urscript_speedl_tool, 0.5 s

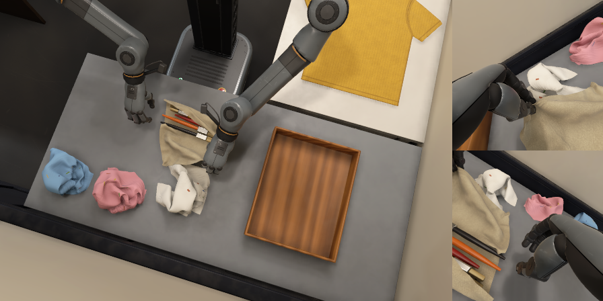R -262 1081 357, 16 99 -6, -31 0 -95, 30, tips 17 24 124, 26 70 125, 6 70 124, -15 70 121. L -62 1066 177, -22 96 -15, 28 21 94, 0, tips 16 -38 124, 24 -51 125, 6 -47 125, -13 -48 121. Base. Camera 1165, 0 98 20, 100 0 0

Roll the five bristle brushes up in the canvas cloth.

speedl(in_tool([-0.010, -0.035, 0.012, 0.00, 0.00, 0.00]), a=5) # right
rq_move(176) # right
set_thumb([0.000, 0.000, 0.000]) # right
set_index([0.000, 0.000, 0.000]) # right
set_middle([0.000, 0.000, 0.000]) # right
set_ring([0.000, 0.000, 0.000]) # right
speedl(in_tool([0.000, 0.000, 0.000, 0.00, 0.00, 0.00]), a=5) # left
rq_move(255) # left
set_thumb([0.000, 0.000, 0.000]) # left
set_index([0.000, 0.000, 0.000]) # left
set_middle([0.000, 0.000, 0.000]) # left
set_ring([0.000, 0.000, 0.000]) # left
set_base([0.000, 0.000, 0.000])
